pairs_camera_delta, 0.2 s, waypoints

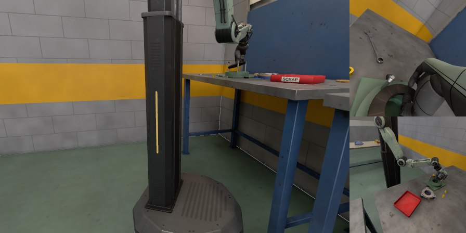R 451 -358 1405, 0 97 25, 24 -25 94, 9, tips 23 37 129, 23 77 130, 8 54 75, -13 51 67. Base. Camera 942, 1 -97 -26

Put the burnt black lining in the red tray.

position x=+0 y=-18 z=-4 rotation rx=-0.2 ry=+0.0 rz=+0.1 grip=-9 thumb thumb_x=+1 thumb_y=+12 thumb_z=-6 index index_x=+2 index_y=-12 index_z=-5 middle middle_x=+0 middle_y=+0 middle_z=+1 ring ring_x=+0 ring_y=+0 ring_z=+0 | base forward=+0 left=+0 turn_left=+0.0
